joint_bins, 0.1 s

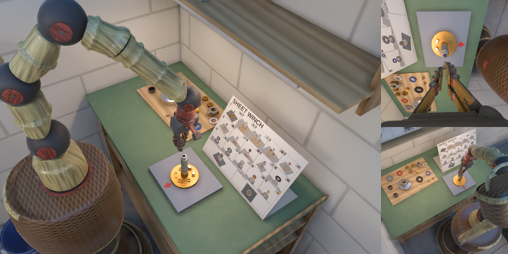R joints 16 -3 38 104 14 46 -123, 459 -74 199, -3 20 -98, -99 -11 1, 8. Torso joints 229. Base. Camera 128 -778 1104, 33 61 -72, 88 -47 0

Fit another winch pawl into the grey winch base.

135 126 131 129 128 128 91 0 128 128 128 128
